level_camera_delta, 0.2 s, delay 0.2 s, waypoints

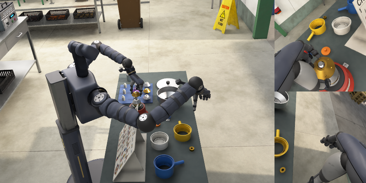R 272 972 1300, -1 100 0, 51 0 86, 96, tips 15 -12 123, 21 106 124, 4 106 125, -13 107 122, -28 104 102. L -93 1138 1683, -16 96 -24, -85 -1 53, 36, tips 15 -12 125, 15 -84 125, 6 -44 68, -10 -41 61, -21 -40 55. Base. Camera 1336, -4 55 83, 100 7 0

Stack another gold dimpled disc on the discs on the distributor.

R500500500500500500500t500500500i500500500r500500500 L501549500500500500485t501496500i500504500m500500500r500500500l500500500 B500500501
